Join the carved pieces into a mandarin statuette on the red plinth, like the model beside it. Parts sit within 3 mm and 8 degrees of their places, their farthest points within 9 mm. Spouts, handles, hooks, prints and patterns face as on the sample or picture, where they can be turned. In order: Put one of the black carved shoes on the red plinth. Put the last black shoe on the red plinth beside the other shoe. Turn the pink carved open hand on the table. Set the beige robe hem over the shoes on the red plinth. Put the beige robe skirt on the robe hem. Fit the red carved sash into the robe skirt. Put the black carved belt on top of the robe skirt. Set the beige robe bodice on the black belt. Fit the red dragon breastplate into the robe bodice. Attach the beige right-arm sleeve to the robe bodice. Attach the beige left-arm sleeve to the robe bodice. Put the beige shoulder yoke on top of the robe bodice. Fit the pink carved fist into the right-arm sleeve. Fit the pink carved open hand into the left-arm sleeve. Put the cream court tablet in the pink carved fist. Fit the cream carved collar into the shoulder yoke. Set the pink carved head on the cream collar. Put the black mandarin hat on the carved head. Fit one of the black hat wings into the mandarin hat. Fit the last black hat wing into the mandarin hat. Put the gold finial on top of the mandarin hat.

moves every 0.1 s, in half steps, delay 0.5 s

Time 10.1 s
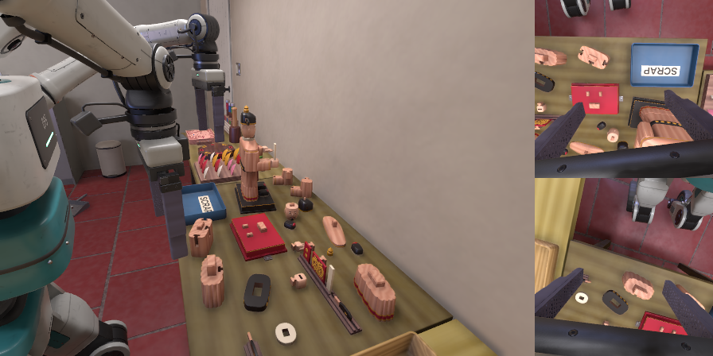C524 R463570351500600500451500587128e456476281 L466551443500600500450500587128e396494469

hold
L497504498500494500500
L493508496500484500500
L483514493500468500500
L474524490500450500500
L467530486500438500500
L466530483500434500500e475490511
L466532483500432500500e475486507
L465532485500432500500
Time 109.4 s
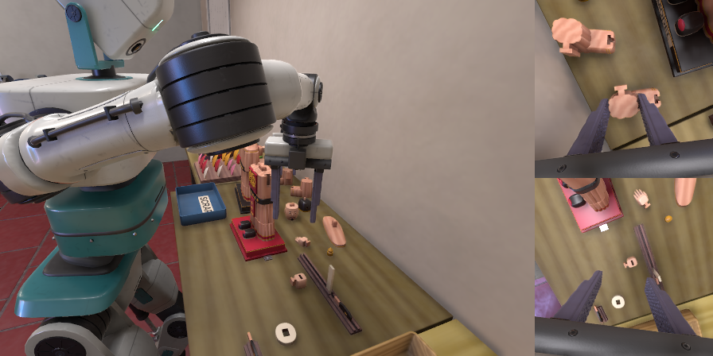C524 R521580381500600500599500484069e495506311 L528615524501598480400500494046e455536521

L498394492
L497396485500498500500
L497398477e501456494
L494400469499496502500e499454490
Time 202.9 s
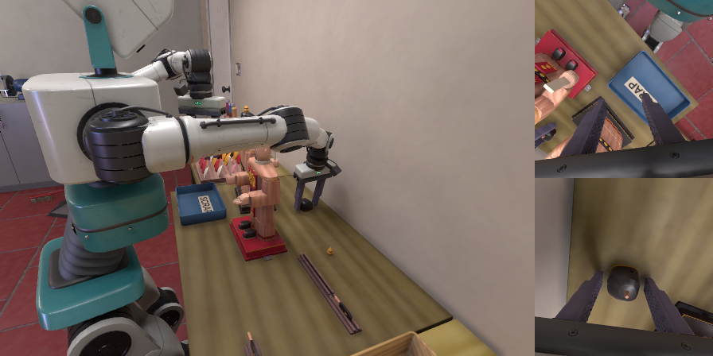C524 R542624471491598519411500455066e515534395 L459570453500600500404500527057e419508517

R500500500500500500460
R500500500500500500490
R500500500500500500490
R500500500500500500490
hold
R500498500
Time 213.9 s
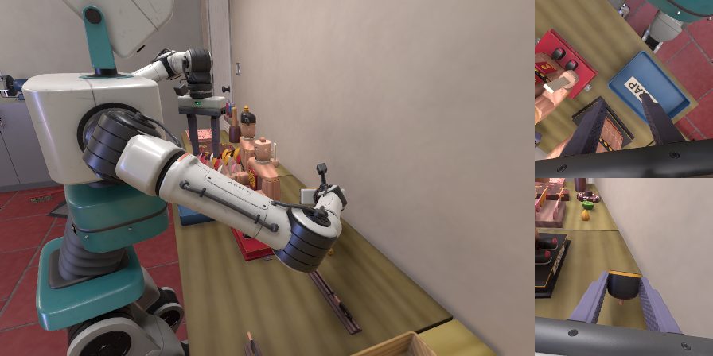C524 R547610467497545589600499504048e520564341 L459570453500600500404500527057e419508517

R533508397432484486500
R534506395431484484500
R535504394432484482500
R534500395433484480500
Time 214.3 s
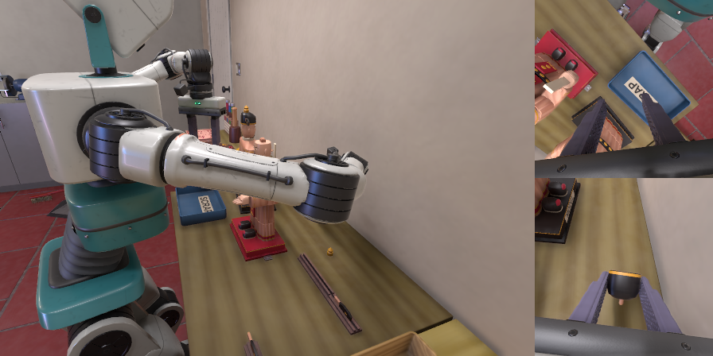C524 R553612447492581558599499515048e527542341 L459570453500600500404500527057e419508517

R534498395432484478500e497476558
R536496396432482478500e493478556
R540494398433482476500e493492549
R538492402437484473500
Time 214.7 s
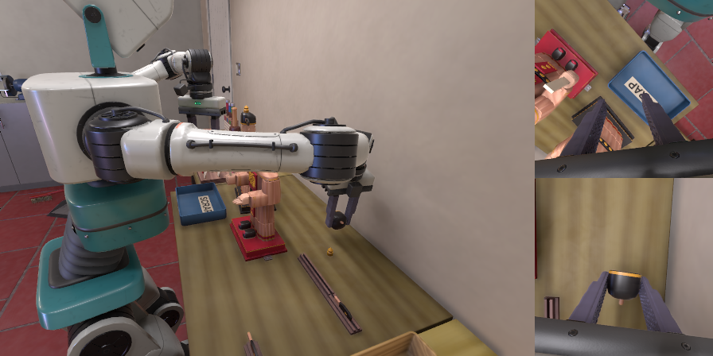C524 R560613424498599511596499526048e528531350 L459570453500600500404500527057e419508517

R537490403438484472500
R535490410441484471500
R533496422449486473500
R521522452467490481500e497548514 Le500502500
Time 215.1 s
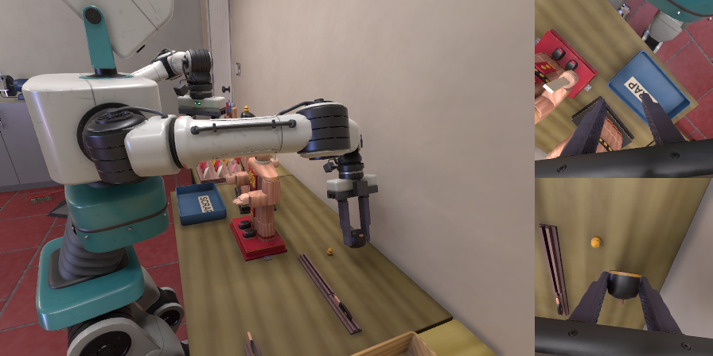C524 R568613401516591463592500538048e528526361 L459570453500600500404500527057e419508517

R507546479486496492500e497554510
R501550494
R500538500
R499520502
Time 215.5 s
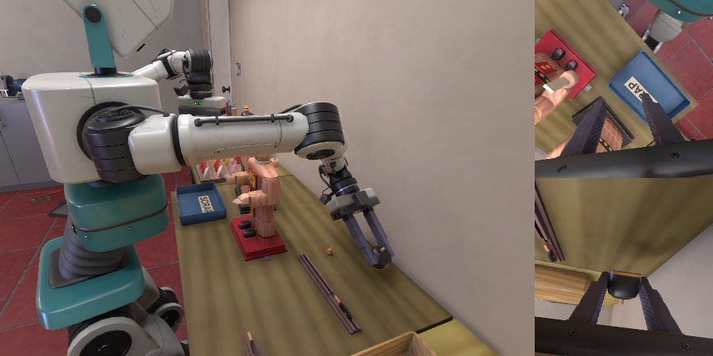C524 R577610380539561431587500549048e527527368 L459570453500600500404500527057e419508517

R499508502
hold
hold
R500502500
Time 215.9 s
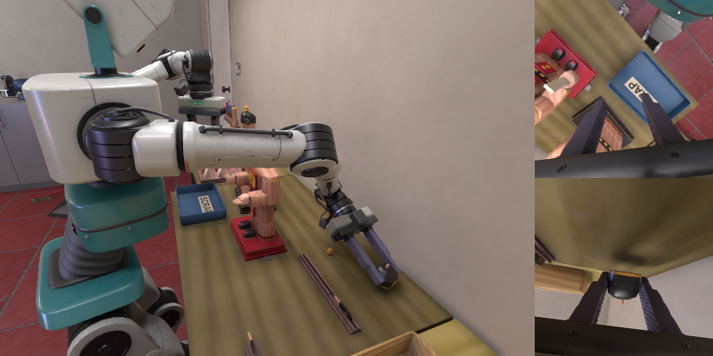C524 R579619375544551426586500551048e526537371 L459570453500600500404500527057e419508517

R500506500e500514496
R500510500e499520493
R501510498498500499500e498514496
Re498508499
hold
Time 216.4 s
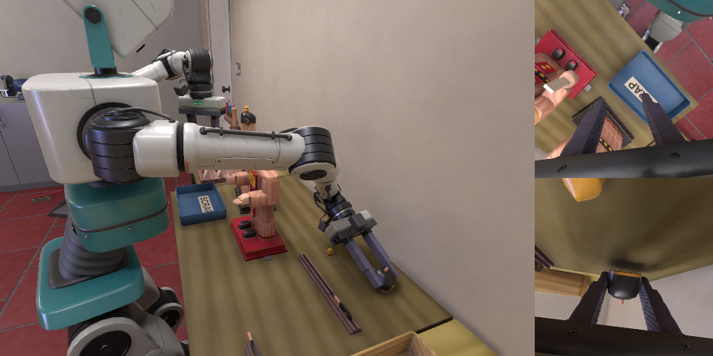C524 R578621376544551426586500551048e525539372 L459570453500600500404500527057e419508517

hold
R500502500502500501517
hold
hold
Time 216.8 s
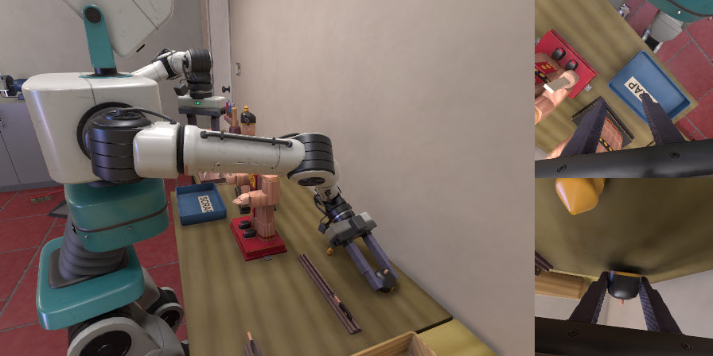C524 R579622375544551426586500551048e525542371 L459570453500600500404500527057e419508517

hold
R500498500
R500486500
R500472500
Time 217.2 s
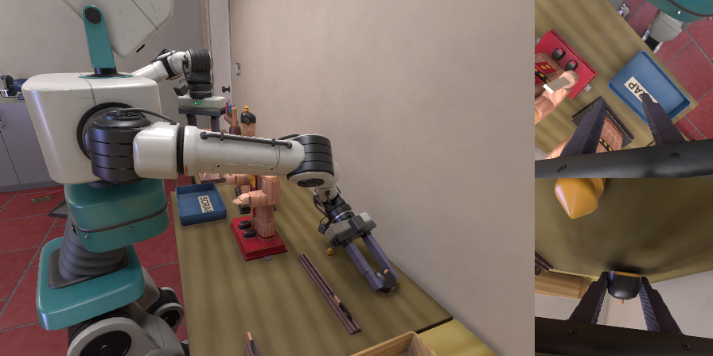C524 R579622375544550426586500551048e525542371 L459570453500600500404500527057e419508517

R500454500
R500446500503500502500
R502456504520500514500
R504476509539500525500
